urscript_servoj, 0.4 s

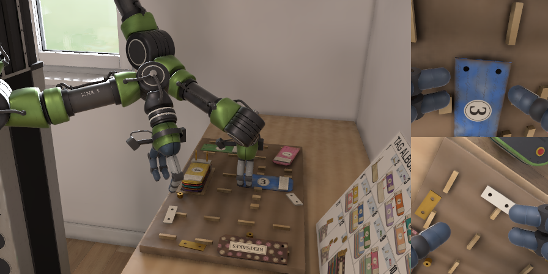R joints -29 -13 113 -40 -92 -103, 383 -132 130, 0 0 -100, -62 79 0, 50, tips 0 -34 131, 12 33 132, -12 33 133. L joints -27 27 45 -49 -101 -59, 541 118 50, 0 29 -96, -1 96 29, 50, tips 0 34 131, 12 -33 132, -12 -33 132. Torso joints 783. Base. Camera 638 -930 583, -19 91 -37, 98 21 1
servoj([-0.5147, -0.2294, 1.9755, -0.6910, -1.6074, -1.7960]) # right
rq_move(153) # right
set_thumb([0.000, -0.034, 0.131]) # right
set_index([0.012, 0.033, 0.132]) # right
set_middle([-0.012, 0.033, 0.133]) # right
servoj([-0.4701, 0.4700, 0.7791, -0.8567, -1.7598, -1.0316]) # left
rq_move(153) # left
set_thumb([0.000, 0.034, 0.131]) # left
set_index([0.012, -0.033, 0.132]) # left
set_middle([-0.012, -0.033, 0.132]) # left
set_torso([0.783])
set_base([0.000, 0.000, 0.0000])

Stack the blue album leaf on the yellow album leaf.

rq_move(154) # right
set_index([0.012, 0.034, 0.133]) # right
servoj([-0.4602, 0.5126, 0.6347, -0.8545, -1.6853, -0.9616]) # left
rq_move(152) # left
set_thumb([0.000, 0.034, 0.132]) # left
set_index([0.012, -0.034, 0.133]) # left
set_middle([-0.012, -0.034, 0.133]) # left
set_base([0.000, 0.000, 0.0001])
